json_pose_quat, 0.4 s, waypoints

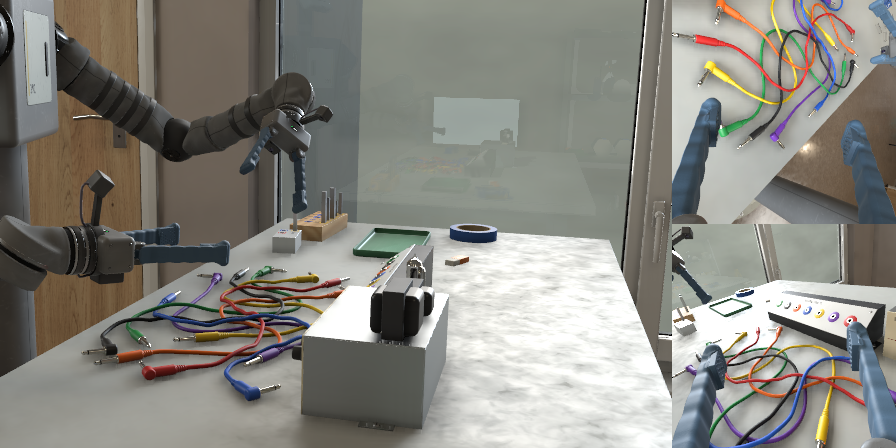R 406 -393 140, 83 55 -7, 55 -83 -2, 124. L 532 -19 170, -18 -72 -67, -73 -36 58, 124. Camera 477 -1558 388, 11 98 -18, 99 -11 2
{"right": {"position": [0.406, -0.393, 0.140], "rotation": [0.204, -0.702, -0.205, -0.651], "gripper": 0.124}, "left": {"position": [0.532, -0.019, 0.170], "rotation": [0.398, 0.821, -0.401, 0.085], "gripper": 0.124}}

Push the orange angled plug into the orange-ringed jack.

{"right": {"position": [0.458, -0.264, 0.125], "rotation": [0.310, -0.756, -0.315, -0.482]}, "left": {"position": [0.538, -0.029, 0.177], "rotation": [0.375, 0.840, -0.383, 0.078]}}
